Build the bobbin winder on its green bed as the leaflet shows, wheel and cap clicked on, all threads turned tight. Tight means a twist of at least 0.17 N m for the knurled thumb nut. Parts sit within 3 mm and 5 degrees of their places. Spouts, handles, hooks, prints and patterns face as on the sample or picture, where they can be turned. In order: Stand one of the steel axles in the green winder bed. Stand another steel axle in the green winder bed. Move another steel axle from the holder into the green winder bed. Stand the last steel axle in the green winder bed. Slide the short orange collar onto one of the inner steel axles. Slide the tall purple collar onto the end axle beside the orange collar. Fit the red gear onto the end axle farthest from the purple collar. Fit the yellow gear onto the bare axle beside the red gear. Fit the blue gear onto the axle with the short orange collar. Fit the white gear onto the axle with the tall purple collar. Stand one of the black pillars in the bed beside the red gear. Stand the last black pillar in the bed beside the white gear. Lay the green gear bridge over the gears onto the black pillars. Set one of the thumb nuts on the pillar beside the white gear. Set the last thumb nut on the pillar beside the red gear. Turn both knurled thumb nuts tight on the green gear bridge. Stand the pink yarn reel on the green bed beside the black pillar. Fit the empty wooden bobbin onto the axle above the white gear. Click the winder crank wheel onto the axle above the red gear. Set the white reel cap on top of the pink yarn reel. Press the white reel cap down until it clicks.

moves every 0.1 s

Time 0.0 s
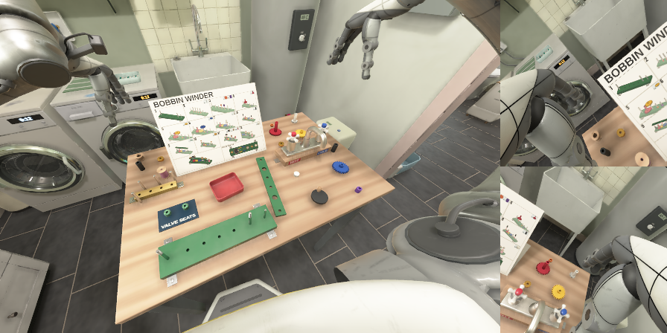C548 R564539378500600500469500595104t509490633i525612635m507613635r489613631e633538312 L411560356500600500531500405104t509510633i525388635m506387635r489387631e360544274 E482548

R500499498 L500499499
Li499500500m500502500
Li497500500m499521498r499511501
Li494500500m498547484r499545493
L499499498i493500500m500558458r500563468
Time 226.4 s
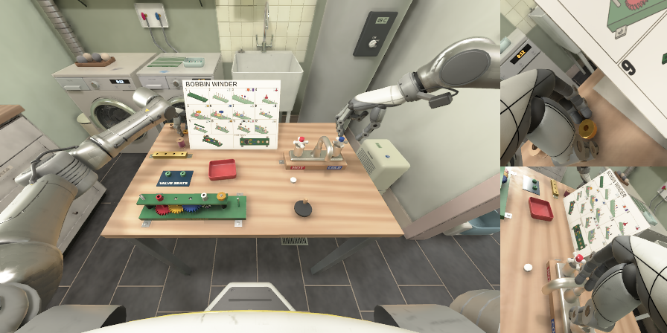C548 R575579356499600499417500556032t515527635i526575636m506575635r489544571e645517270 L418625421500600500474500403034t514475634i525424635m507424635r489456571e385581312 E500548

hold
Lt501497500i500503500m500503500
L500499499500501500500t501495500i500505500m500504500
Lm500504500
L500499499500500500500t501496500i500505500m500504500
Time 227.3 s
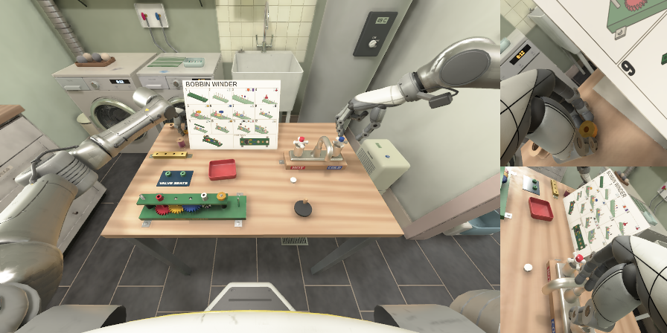C548 R575579356499600499417500556032t515527635i526575636m506575635r489544571e645517270 L418625421500600500474500404022t515470634i526432636m507432635r489456571e385581313 E500548

Lt500495499i500503499m500500499
L500498498t501489498i499505499m500501499r500500497
L500492498t501491498i500504499m500500499
L500482499t500494499r500500497
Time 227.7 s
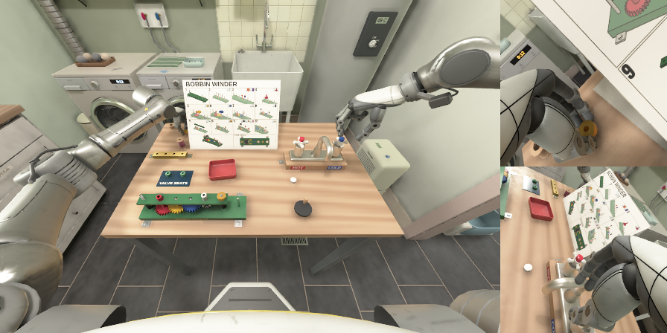C548 R575579356499600499417500556032t515527635i526575636m506575635r489544571e645517270 L419624421500600500474500404020t516468634i526432636m507432635r489456569e385581312 E500548

L499468499t500494499m500503499r500500497
L499457499t500493499i499505499r500500497
L500449499t501492498r500500497
L500445499t501491498r500499497e500472508
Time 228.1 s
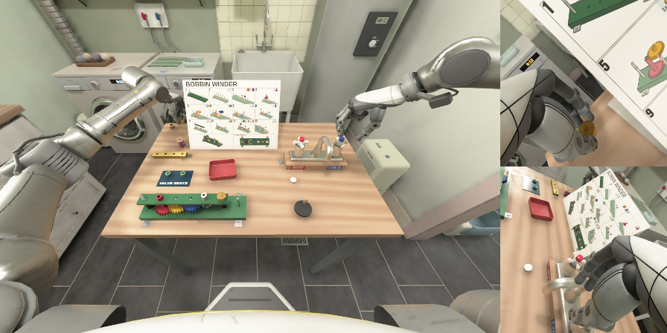C548 R575579356499600499417500556032t515527635i526575636m506575635r489544571e645517270 L418606421500600500474500404019t516468634i526433636m507432635r489456565e383574314 E500548

L500445499t501489497i499507498m500505499r500499497e501468509
L500445499500501500500t501489497i499508498r500499497
L501446498500507500500t501488497m500506498r500499497
L502450496500515500500t501488497i498508498
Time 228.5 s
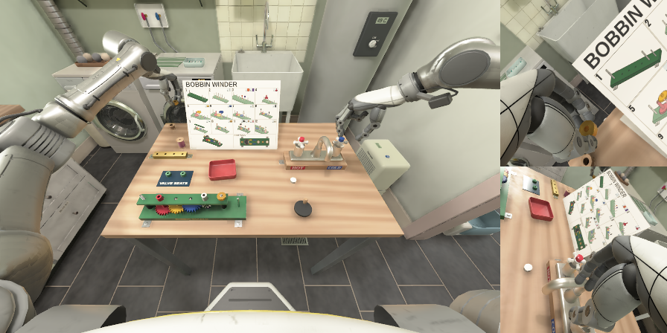C548 R575579356499600499417500556032t515527635i526575636m506575635r489544571e645517270 L419584421500600500467500406018t516468634i527433636m507433635r489455561e383561317 E500548

L506460491500519500500t501488497r500499499
L512473484500521500500
L519489474500523500500
L525502467500527500500
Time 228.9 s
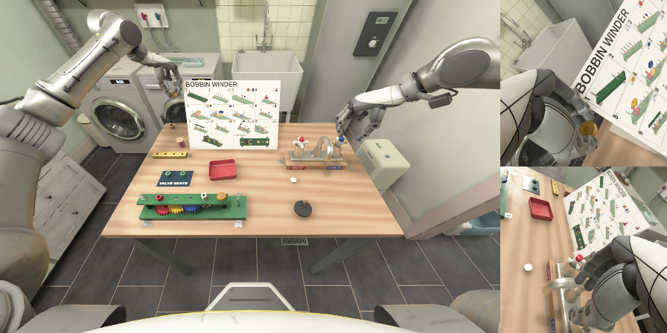C548 R575579356499600499417500556032t515527635i526575636m506575635r489544571e645517270 L425575413499600501439500421018t516468634i526433636m507433635r489454561e383555317 E500548

L529511462499530499500
L531515459499532499500
L532516458499532500500
L532516458499532500500
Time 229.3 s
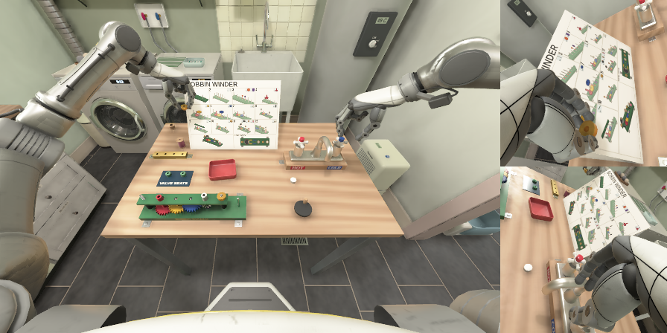C548 R575579356499600499417500556032t515527635i526575636m506575635r489544571e645517270 L438581397499600501411500455018t516468634i526433636m507433635r489454561e380560314 E500548

L532516458498533499500
L532516458498531499500
L532517458499523499500
L532517459499514500500e499514496
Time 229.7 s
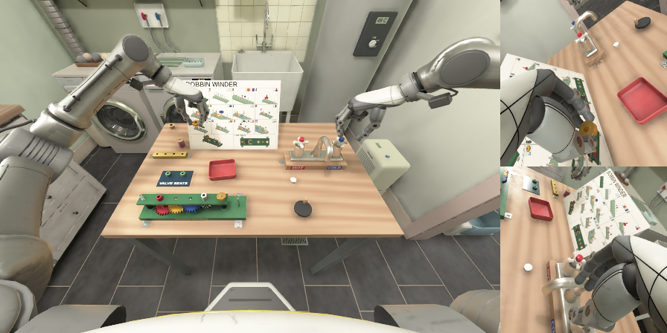C548 R575579356499600499417500556032t515527635i526575636m506575635r489544571e645517270 L451587380500600501400500492018t516468634i526433636m507433635r489454561e381566314 E500548

L532516458e496512494
L532516458
L530516459
L528515463
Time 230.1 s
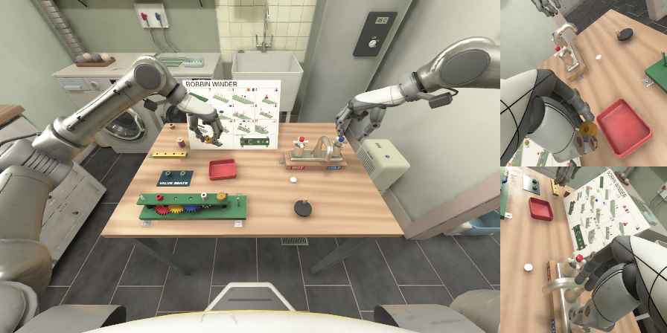C548 R575579356499600499417500556032t515527635i526575636m506575635r489544571e645517271 L464594364499600500400499495018t516468634i526433636m507433635r489454561e379571311 E500548

L521511471
L514507480
L507503490
hold
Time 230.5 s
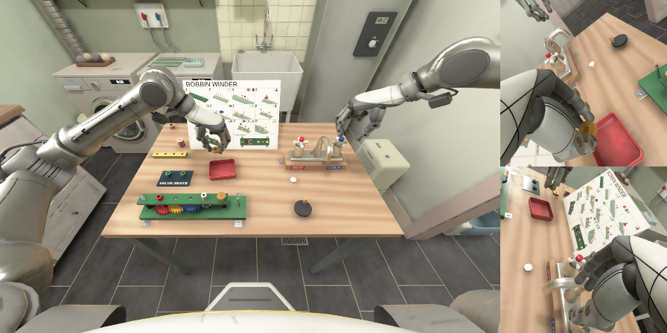C548 R575579356499600499417500556032t515527635i526575636m506575635r489544571e645517271 L470597358499600500400499495018t516468634i526433636m507433635r489454561e379574310 E500548

hold
hold
B498502500
B493509500
B485519500
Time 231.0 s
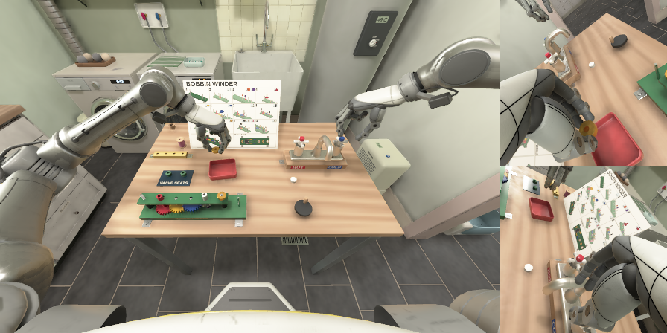C548 R575579355499600499417500556032t515527635i526575636m506575635r489544571e644517270 L469597358499600499400499495018t516468634i526433636m507433635r489454561e378574309 E500548

B477530500
R495496496501500499500 B471539500
B466546500
B462550500
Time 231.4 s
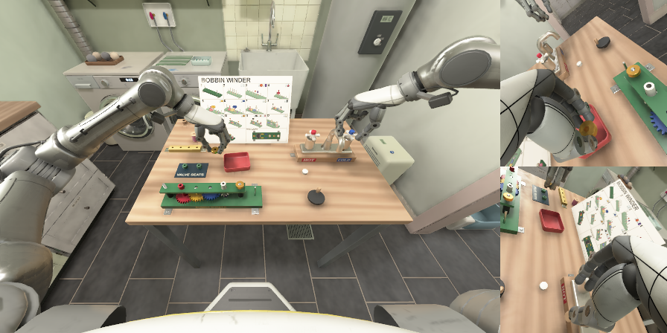C548 R574579355500600500417500556032t515527635i526575636m506575635r489544571e644517270 L469596357500600500400500495018t516468634i526433636m507433635r489454561e378574309 E500548

B460552500
B459552500
B461550500
B465545500
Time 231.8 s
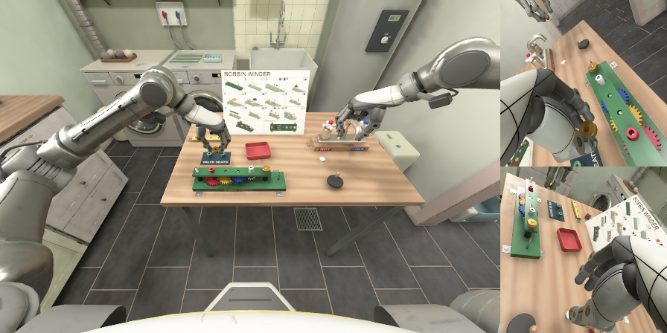C548 R575579356500600500417500556032t515527635i526575636m506575635r489544571e645517271 L470596358500600500400500495018t516468634i526433636m507433635r489454561e379574310 E500548

R500500500 B471539500
B477531500
B484521500
B492510500
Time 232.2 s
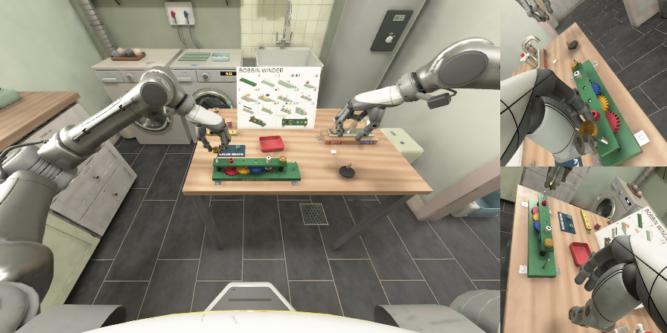C548 R575579356500600500417500556032t515527635i526575636m506575635r489544571e646517271 L470597358500600500400500495018t516468634i526433636m507433635r489454561e380574311 E500548

L503499499
hold
hold
hold
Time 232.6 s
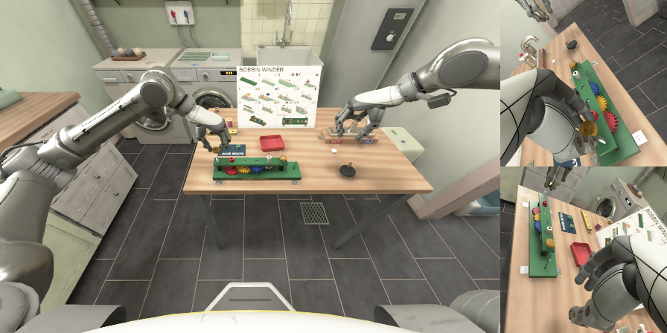C548 R575579356500600500417500556032t515527635i526575636m506575635r489544571e644517270 L470597358500600499400500495018t516468634i526433636m507433635r489454561e378574309 E500548

hold
hold
hold
hold
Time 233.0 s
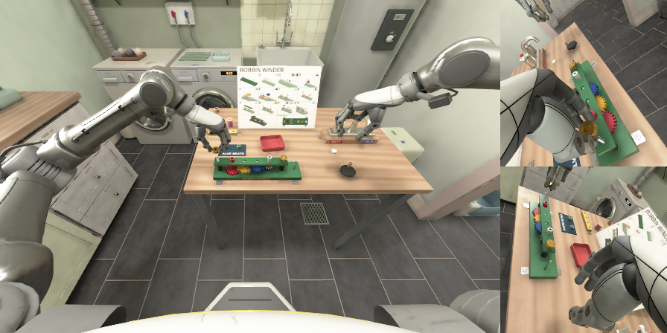C548 R575579356500600500417500556032t515527635i526575636m506575635r489544571e645517271 L470597358500600500400500495018t516468634i526433636m507433635r489454561e379574310 E500548

L500504501499500500500
L499508502498500499500
L499511502
L499510501499500499500
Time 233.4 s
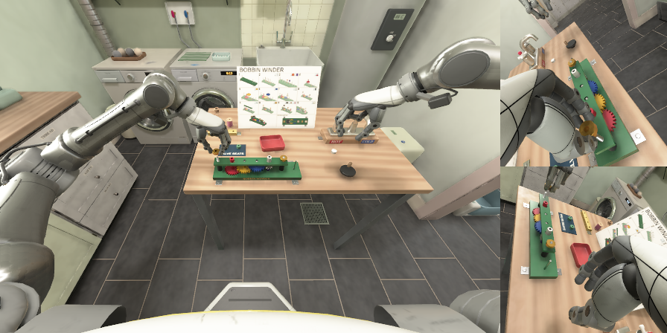C548 R575579356500600500417500556032t515527635i526575636m506575635r489544571e645517271 L470600359501600498400500495018t516468634i526433636m507433635r489454561e379576310 E500548

L500506500499501499500
hold
L499499499500500500500
L499499499i499508497m500504499
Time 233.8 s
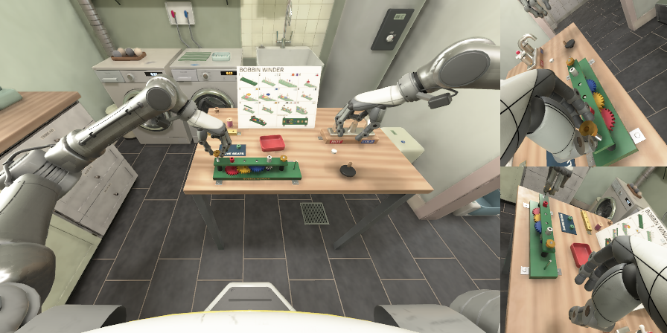C548 R575579356500600500417500556032t515527635i526575636m506575635r489544571e645517270 L470601359501600496400501495018t516468634i526433636m507433635r489454561e379577309 E500548

hold
L499501498
L499503498
L499504499500500501500
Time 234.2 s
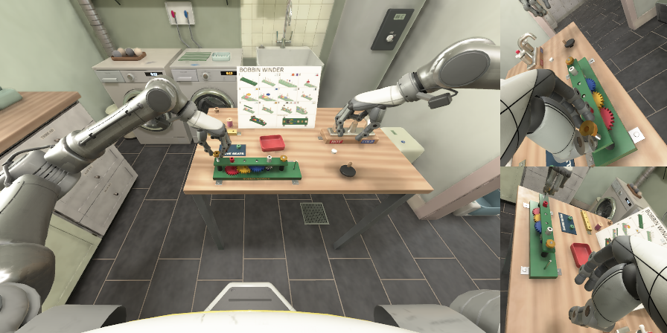C548 R575579356500600500417500556032t515527635i526575636m506575635r489544571e645517270 L470602359501600497400501495018t516468634i526434636m507433636r489454561e379577309 E500548

L499504499
L500503499
L500503499
L499502499
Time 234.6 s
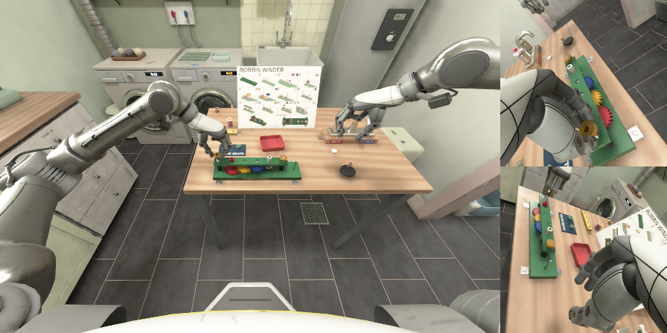C548 R575579356500600500417500556032t515527635i526575636m506575635r489544571e645517270 L470604359500600496400500495018t516468634i526434636m507433636r489454561e379578309 E500548

hold
hold
hold
L500503498503500500500
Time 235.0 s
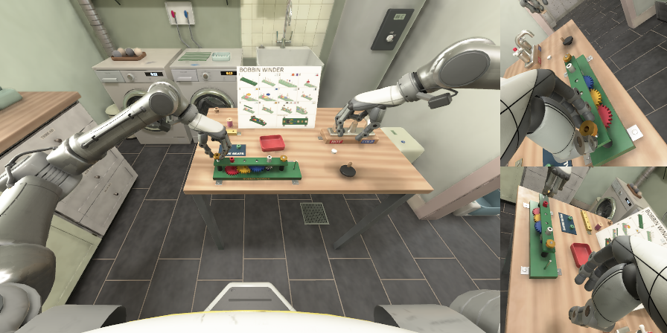C548 R575579356500600500417500556032t515527635i526575636m506575635r489544571e645517270 L470605359500600497400500495018t516468634i526434636m507433636r489454561e379578309 E500548

L500506498506500500500
L499507498
L499506498
L500504499
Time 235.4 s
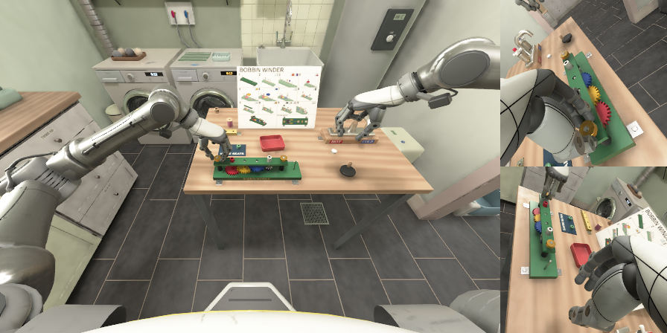C548 R575579356500600500417500556032t515527635i526575636m506575635r489544571e645517271 L470608359500600502400500495018t516468634i526434635m507433636r489454561e378580307 E500548

hold
L499500499
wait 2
Re501507504
Re503513504
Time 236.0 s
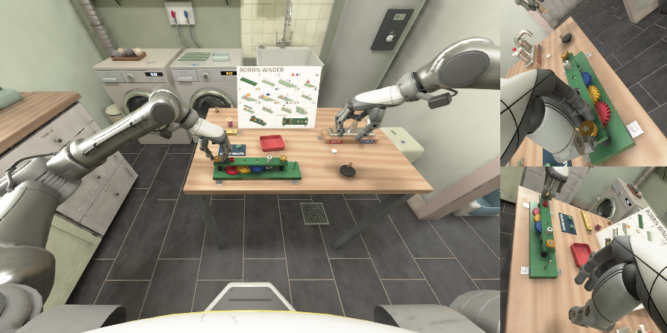C548 R575579356500600500417500556032t515527635i526575636m506575635r489544571e645518271 L470608359500600502400500495018t516468634i526434635m507433636r489454561e378581307 E500548

Re504516504
Re504517504
Re504518504
Re503518505
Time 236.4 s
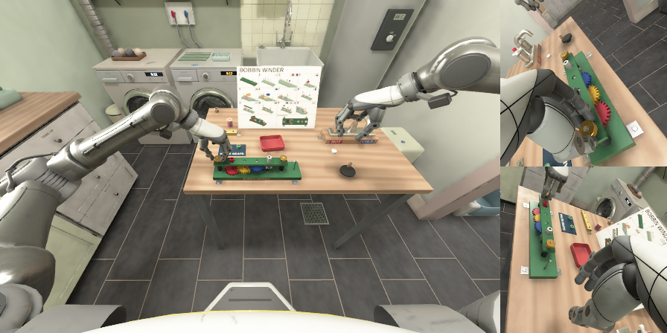C548 R575579356500600500417500556032t515527635i526575636m506575635r489544571e647524271 L470608359500600502400500495018t516468634i526434635m507433636r489454561e378581307 E500548

Re503519505
Re504521504
Re503522506 Lt503488497i498508498m499505498
R499499499e502523507
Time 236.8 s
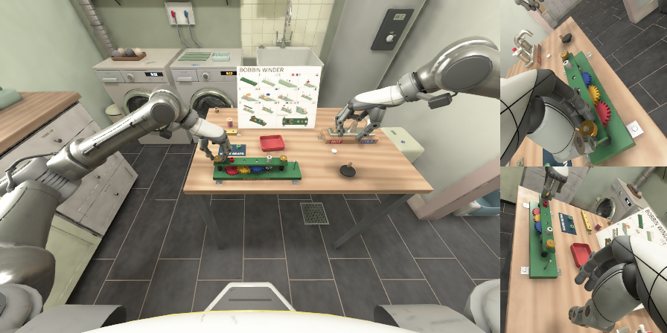C548 R575579356500600500417500556032t515527635i526575636m506575635r489544571e648532272 L470608359500600502400500495018t516468634i526434635m507433636r489454561e378581307 E500548

Re502526507
Re501531509
Re500533510
Re499530510
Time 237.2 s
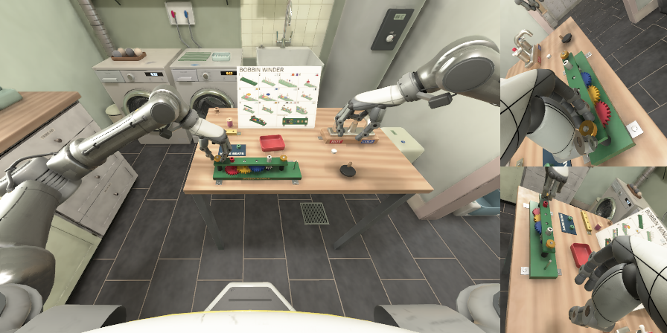C548 R575579356500600500417500556032t515527635i526575636m506575635r489544571e649543275 L470607359500600502400500495018t516468634i526433636m506433635r489454561e378581307 E500548

hold
hold
hold
hold
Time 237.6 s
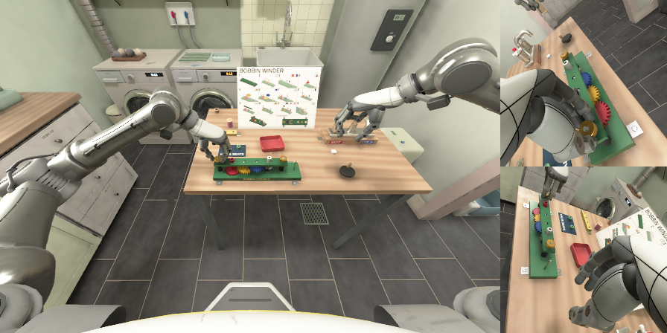C548 R575580356500600500417500556032t515527635i526575636m506575635r489544571e649548276 L470608359500600502400500495018t516468634i526433636m506433635r489454561e378581307 E500548

R496501499500495500500i500499500m500499500 Lt503489497m500504498
R492503500500490500500 Lt501495499i499503499m500502499
R486506501500482500500 Lt500501500i500499500m500499500
R481508501500475500500
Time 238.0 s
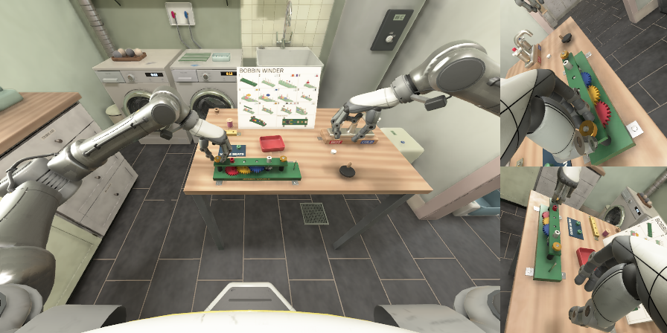C548 R572581356500600500410500544031t515527635i526574636m506574635r489544571e647551280 L470608359500600502400500495020t515469634i526433636m506433635r489454561e378581307 E500548

R477510501500470500500 Li500499500m500499500
R476511501500467500500 Lt500501500i500499500m500499500
R475511501500466500500 Lt500502500i500498500m500498500
R475511502500467500500 L499499499500499499500t499506500i500494500m500494500r500501502
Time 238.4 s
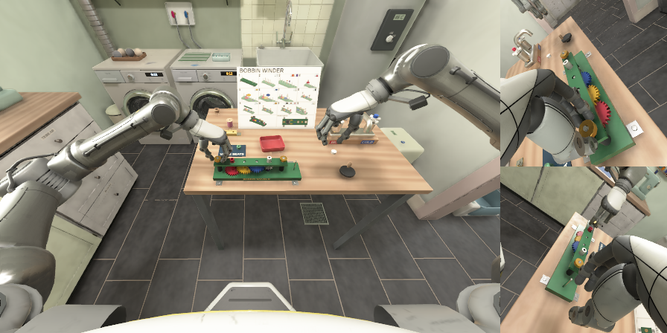C548 R563586357499600500400499499031t515527635i526574636m506574635r489544571e639560294 L470609359500600502400500495023t515470634i526431636m506431635r489454561e378581307 E500548

R475511501500467499500 L499498499500495499500t499505500i499492499r500501505
R475511501500466499500 L500497499500489500500t500502500i499495500r500503507
R476511501500467500500 L500495498500481500500i500499500r500502507
R476512501500467500500 L500494498500473500500i500501500r500501505
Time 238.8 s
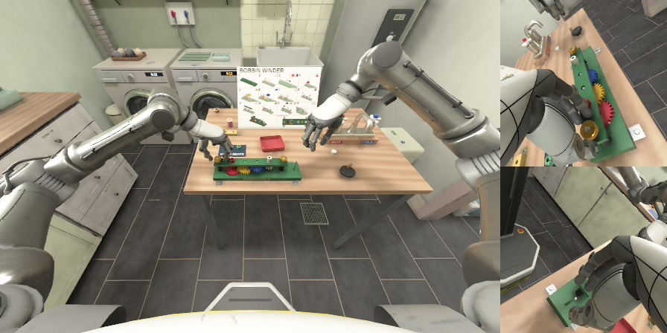C548 R553591357500600500412500453031t515527635i526574636m506574635r489544571e626566309 L470608358500600501402500480033t515474634i526424636m506426635r489457568e377581305 E500548

R476512501500467500500e465500532 L499493499500468500500m501500500r500500503
R476511501501466500500e468484530 L500492499500466500500
R476511501501467500500e470475527 L500492498500465500500r500500501
R477512501501467499500e467473526 L501493498500465500500
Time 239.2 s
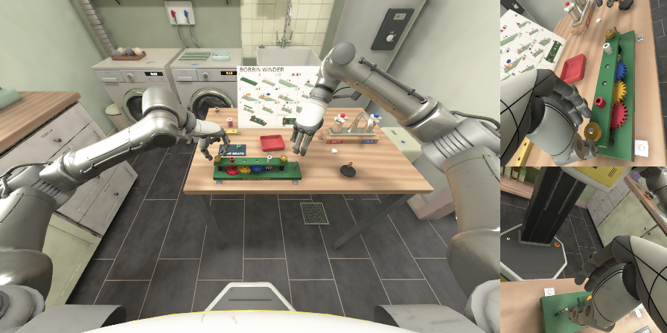C548 R543596358500600500444500417031t515527635i526574636m506574635r489544571e613560321 L470604358499600501422500437032t515474634i526425635m507426635r489457571e376583304 E500548

R477513501500467499500e465474524 L501497499500465500500
R478514501500467500500e462475523 L501502499500465500500
R480515501500470500500e465480520 L501506499500465500500
R483515501501475500500e468484515 L501507499500465500500
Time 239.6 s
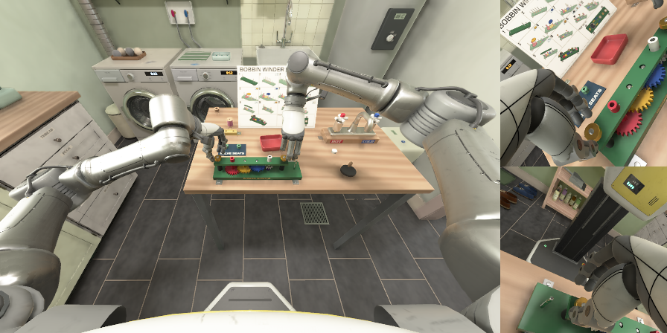C548 R534602359500600499488499401031t515527635i526574636m506574635r489544571e599550330 L470604358500600500463500407032t515474634i526425635m507426635r489457571e383588307 E500548

R487515500501485500500e477486509 L501506498500467501500
R492514499501494500500e486491506 L501506498500471501500e524508513
R497508499e493497503 L502505499500479501500e515500511
Re497500501 L501505499500487501500e507495508
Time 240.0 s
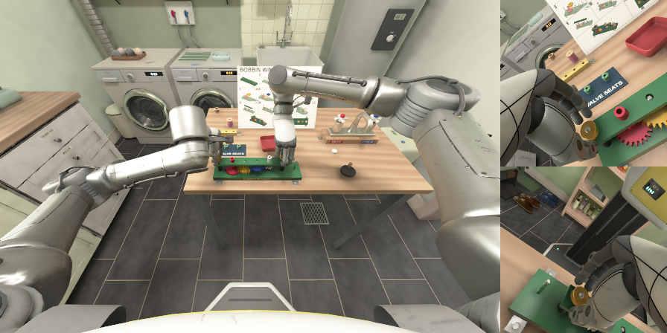C548 R530608359500600500502500400031t515527635i526574636m506574635r489544571e592546332 L470607358501600501503501400032t515474634i526425635m507426635r489457571e391592312 E500548

Le502496504
hold
L500499499500500500500
hold
hold
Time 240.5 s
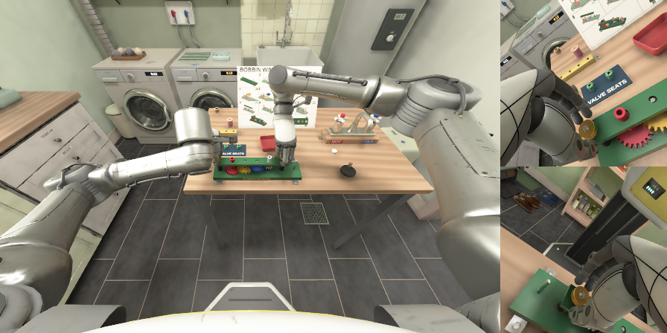C548 R530608359500600500501500400031t515527635i526574636m506574635r489544571e592546332 L470608358500600501508501400032t515474634i526425635m507426635r489457571e392591312 E500548

hold
R515499499 L486499498e481485494
R526499499 L475499496e470479488
R515499502 L486498493e482488492
